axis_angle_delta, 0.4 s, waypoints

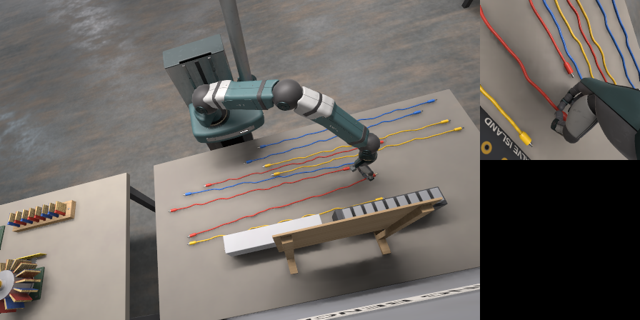R 437 557 856, 66 25 -71, -72 -6 -69, 0, tips 17 38 107, 19 54 108, 7 45 63. Base. Camera 778 141 2004, -46 -7 -89, 20 96 -18

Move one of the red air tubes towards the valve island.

position: 0.0 4.7 -2.3; rotation: -0.55 0.34 0.77 2.8; gripper: 0.0; thumb: 0.2 0.8 -0.5; index: 0.2 -0.8 -0.5; middle: 0.0 0.0 -0.1
base: 0.0 0.0 0.0
